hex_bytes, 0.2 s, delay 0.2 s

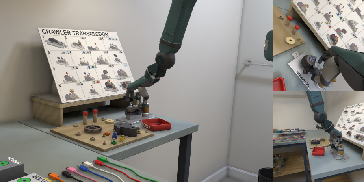R 11 284 1272, 1 100 8, -84 -3 53, 10, tips 18 29 107, 18 63 108, 7 45 63. Base. Camera 336, 1 17 99, 100 -5 0

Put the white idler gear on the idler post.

801800804800800800FFF800800800800800800800800800800800800
